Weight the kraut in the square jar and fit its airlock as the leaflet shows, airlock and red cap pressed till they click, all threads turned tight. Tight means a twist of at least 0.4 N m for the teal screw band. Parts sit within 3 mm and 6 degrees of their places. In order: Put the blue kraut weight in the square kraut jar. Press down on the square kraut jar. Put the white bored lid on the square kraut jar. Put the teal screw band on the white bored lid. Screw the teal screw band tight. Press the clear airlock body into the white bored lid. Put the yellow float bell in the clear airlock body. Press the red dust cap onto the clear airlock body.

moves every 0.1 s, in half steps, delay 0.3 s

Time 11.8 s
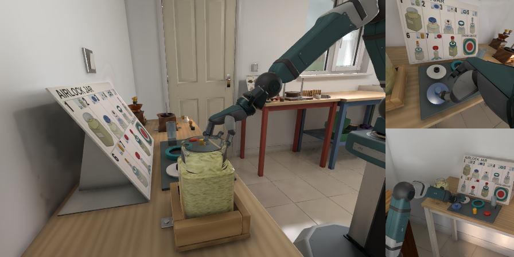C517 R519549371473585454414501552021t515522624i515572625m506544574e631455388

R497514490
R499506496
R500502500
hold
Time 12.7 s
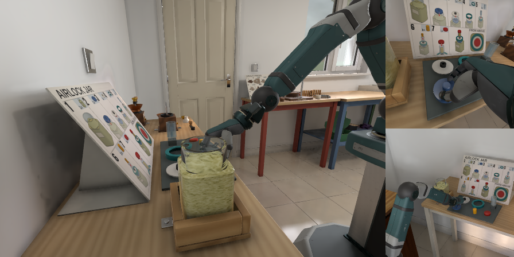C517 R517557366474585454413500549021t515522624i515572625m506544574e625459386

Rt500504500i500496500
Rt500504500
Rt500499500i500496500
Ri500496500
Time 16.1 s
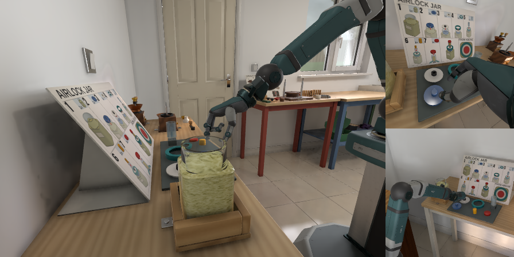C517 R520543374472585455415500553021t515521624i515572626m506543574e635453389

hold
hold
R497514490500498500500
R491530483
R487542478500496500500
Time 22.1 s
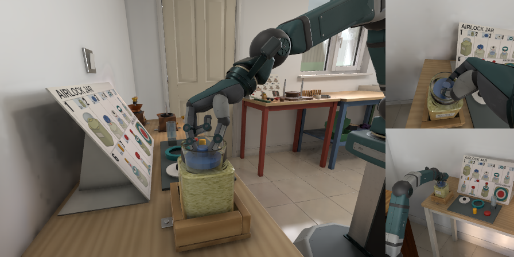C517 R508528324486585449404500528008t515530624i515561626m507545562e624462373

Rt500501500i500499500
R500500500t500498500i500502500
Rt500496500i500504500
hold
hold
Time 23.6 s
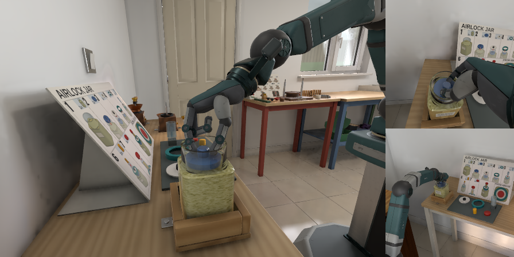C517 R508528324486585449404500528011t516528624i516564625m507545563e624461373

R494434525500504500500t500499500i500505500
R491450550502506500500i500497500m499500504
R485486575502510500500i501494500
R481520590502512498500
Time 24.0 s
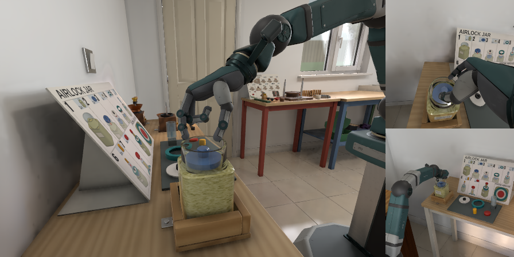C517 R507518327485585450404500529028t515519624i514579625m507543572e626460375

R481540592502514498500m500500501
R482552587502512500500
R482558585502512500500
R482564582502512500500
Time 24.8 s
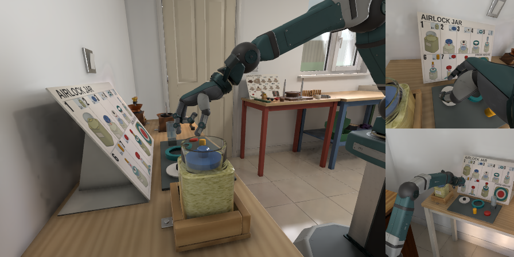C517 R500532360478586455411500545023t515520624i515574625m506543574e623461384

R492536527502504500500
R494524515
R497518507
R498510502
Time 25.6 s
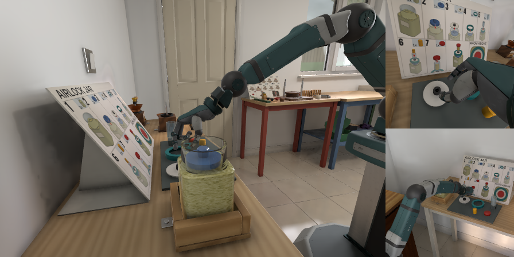C517 R496547372476587458413500549023t515520624i515574625m506543574e616467387

hold
R495518491500498500500
R489536481500496500500
R487544480
R489540481500496500500
R492530485
R495520491
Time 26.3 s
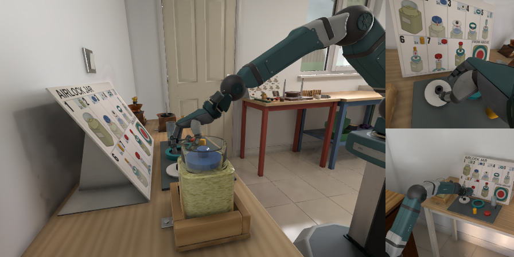C517 R495551370477588458412500548023t515520624i515574625m506543574e613469387

hold
R500502498
hold
hold
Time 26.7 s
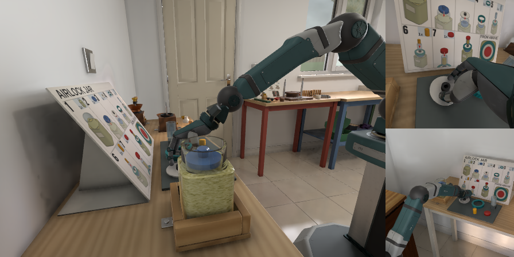C517 R493558367478588457412500547023t515520624i515574625m506543574e610473385

Rt500504500i500497500
hold
Rt500504500
Rt500504500i500497500
Rt499504500
Rt499504500i499497500
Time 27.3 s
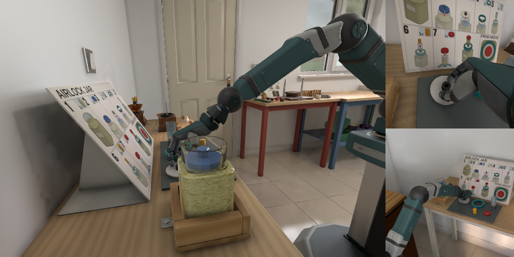C517 R493558366478588457412500547019t516523624i516571625m506543574e610473385

Rt499504500i499497500
Rt499504500
Rt499504500i500497500
Rt499504500i500496500
Rt499504500
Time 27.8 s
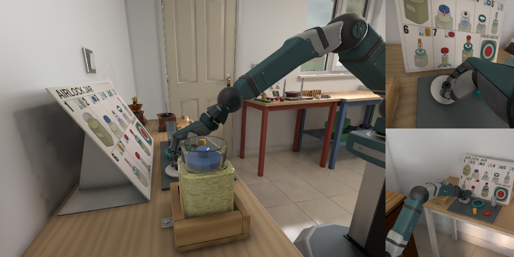C517 R493558366478587457412500547012t516529624i515568625m506543574e610473385

Rt499505500i500501500
Rt499503499i500498500
Rt500504498i501496499m500500497
R500498502i501494499
R500480500t500504499i501494499m500500497
R500458498m500500497
R501434496i500496499m500500497
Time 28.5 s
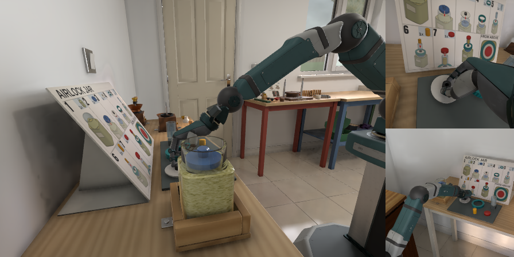C517 R493558366478588457412500547009t516531624i515567625m506543573e610473385

R503420493500498500500
R506408485
R507404479500496500500
R510406468500494500500
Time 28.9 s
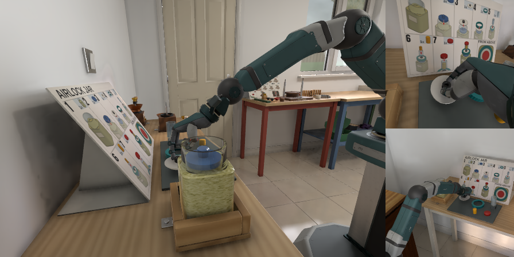C517 R493548366478587457411500547009t516531624i515566625m506543569e614468385

R512410460500494500500
R519418449500492500500
R523428436500490500500
R525442424500488500500
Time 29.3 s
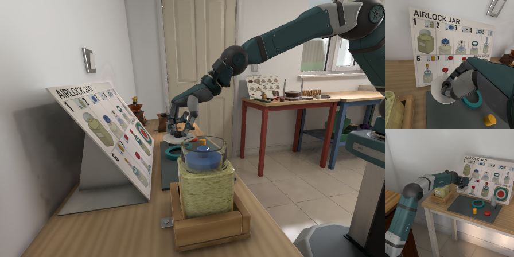C517 R495530362479587457410500544009t516531624i515566625m506543568e619464384

R528456415500486500500
R531476409500484500500
R531498409500484498500
R527518421500486498500
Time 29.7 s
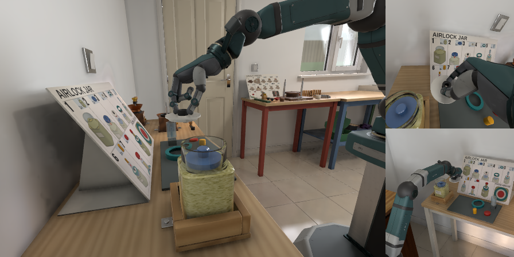C517 R500512346482587455407500536009t516531624i515566625m506543568e624460380

R521530438500490500500
R514534460500494500500
R507530477500496500500
R503518492
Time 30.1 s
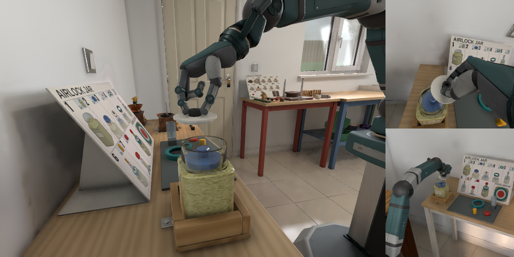C517 R506512330487588454404500527009t516531624i515566625m506543568e625460376

R502506498
hold
hold
R502508500498500500500
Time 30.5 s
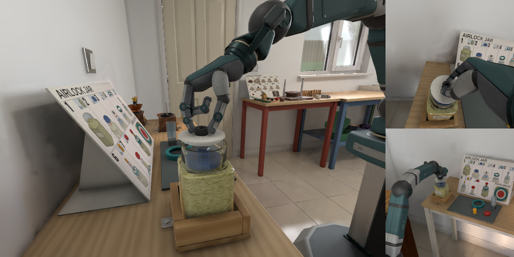C517 R508519324489588453403500523009t516531624i515566625m506543568e625461374

R506514499
R504514499
R502510500
R500506500
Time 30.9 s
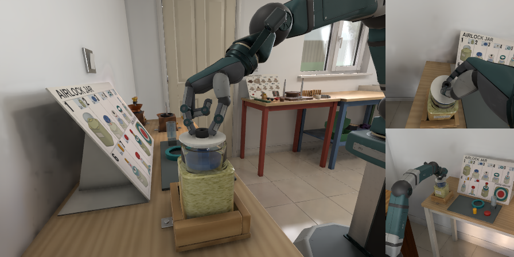C517 R508520324489587453403500524009t516531624i515566625m506543568e625461374

R500502500
hold
hold
Rt500503499i500497499
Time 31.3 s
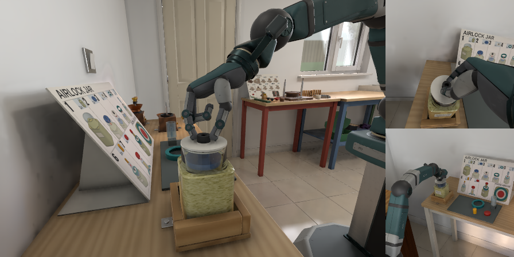C517 R509522324489587453403500524009t516531624i515566625m506543568e625461374

Rt500501500i500499500
Rt500499500i500501500
Rt500497500i500503500
Rt500495500i500505500
Rt500493500i500505500m500500502
Ri500502500
Rm500500502
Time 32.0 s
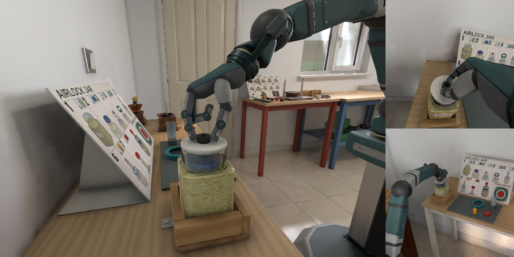C517 R509522324489587453403500524012t516529625i515568625m506543568e625461374

Rm500500502
Rm500500502
Rm500500502
Rm500500502
Rm500500502
R500496502t499494500i500506500
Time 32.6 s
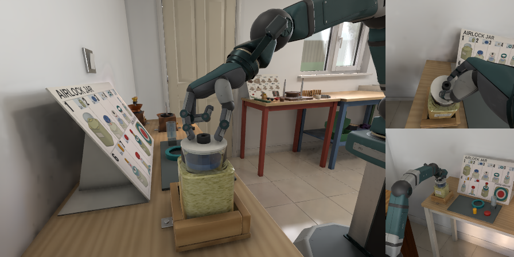C517 R509522324489587453403500524019t516523625i515571625m506543572e625461374

R501480504500502500500t499482500i500518500
R498464512t500471500i500528500
R493466537498506500500t500470498i500528498
R489480566498512500500
R486502585498514500500t500491498
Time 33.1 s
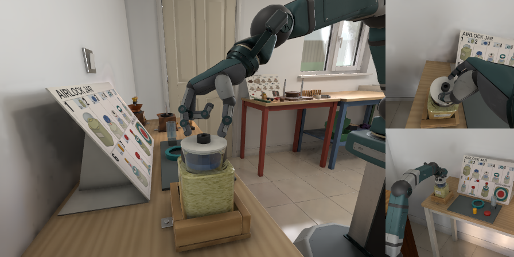C517 R509518325488587453403500524043t515508625i515588626m506543574e626460374

R485518593498516500500
R485528595498516500500
R485532595498516502500
R484538595498516500500
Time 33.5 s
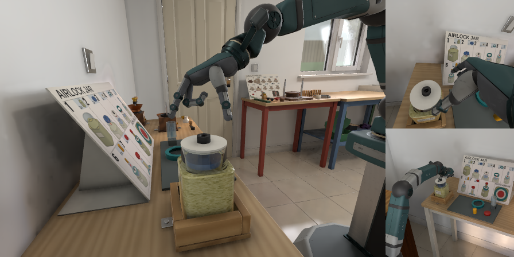C517 R506516339484587453406500533071t515488623i515605624m506543574e627458378

R483542593500516500500
R483544593500516500500
R485544593498516500500
R485546591498516502500
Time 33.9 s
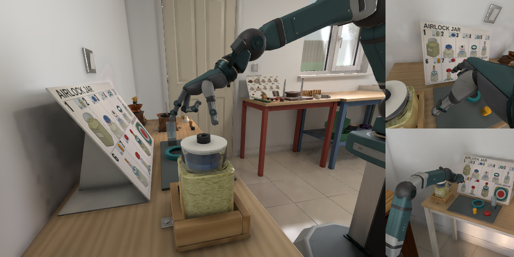C517 R503524359477586454411500545071t515488623i515605624m506543574e627458384

R483548589498516502500
R482550587498516500500
R484550583500514500500
R486544569500512502500
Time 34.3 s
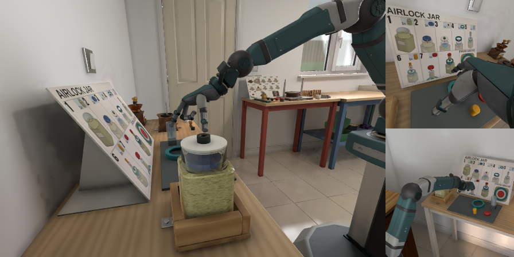C517 R499534379471585457417500555071t515488623i515605624m506543574e623460389

R488540554500510502500
R492532540500506500500
R492524525500504500500
R494516515
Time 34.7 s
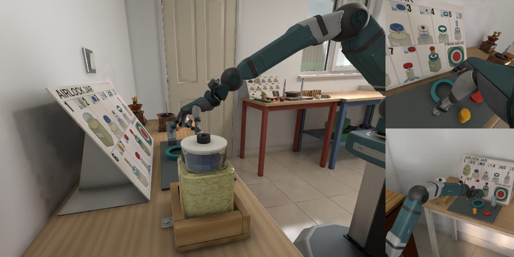C517 R495545396466585459423500564071t515488623i515605624m506543574e617466395

R497510507
R498506502
hold
hold
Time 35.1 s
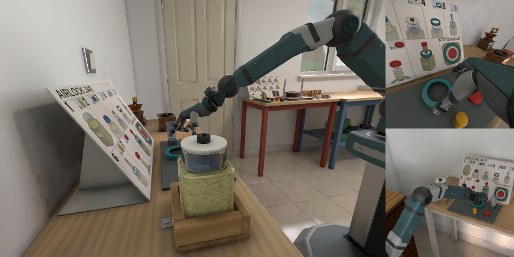C517 R494549399466585460424500565071t515488623i515605624m506543574e615468397

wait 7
R495518491
R488536484500498500500
R483542480500496500500
R485536482
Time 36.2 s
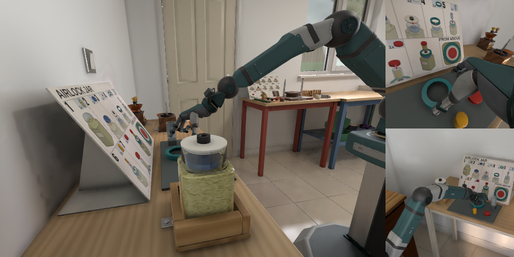C517 R494550400466585460424500565071t515488623i515605624m506543574e614468397

R490528487500498502500
R493518491
R497508494
R500502498500500500500
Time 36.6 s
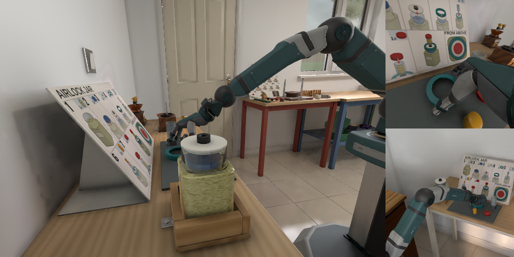C517 R490558395467585459423500563071t515488623i515605624m506543574e609474395

hold
hold
hold
hold
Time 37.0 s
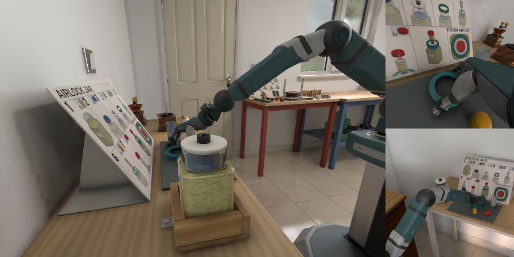C517 R490560394466585459422500563071t515488623i515605624m506543574e608475395

hold
Rt500503501i500495502
Rt500504501i500489502
Rt500504501
Rt500506501i500494500
Rt500504501i500501500
Rt500509502i500496501m500500499
Rt500511502i500489502m500500497
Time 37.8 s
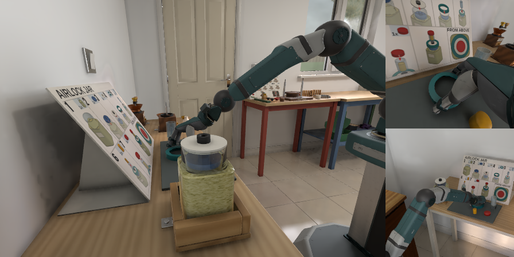C517 R490560394466585459422500563064t515491624i515596625m506543574e608475395

Rt500511502i500486502
R500498500t500512502i501486502m500500497
R501482496m500500497
R503460490500498500500m500500497
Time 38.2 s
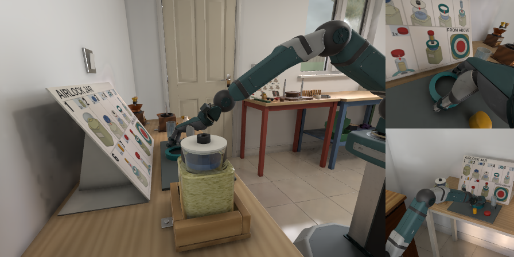C517 R490560394466585459422500563061t515494625i515597625m506543572e608475395

R506440475500496500500m500500497
R510428458500494500500
R514424443500492500500m500500497
R517424433500490500500
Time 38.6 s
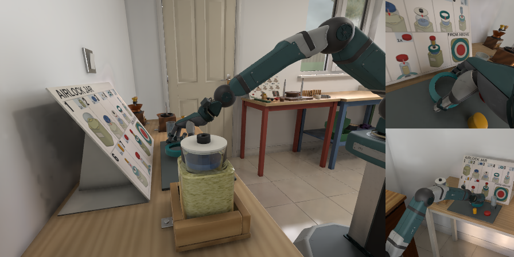C517 R490552392467585458421500562061t515494625i516596626m506543568e611471394

R518426427500488498500
R519430420500486498500m500501498
R520434418500486500500
R520436416500486500500
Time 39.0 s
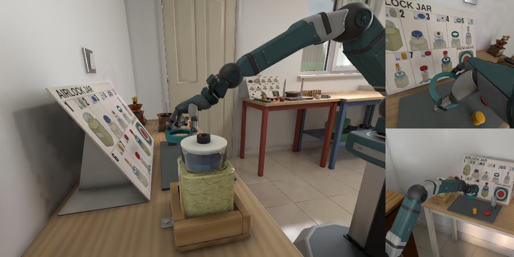C517 R493538380469584456418500557061t515494625i516596626m506543565e617465391

R522440412500486500500t501512502m500501499
R523444408500486500500
R523448406500484500500
R522452404500484500500
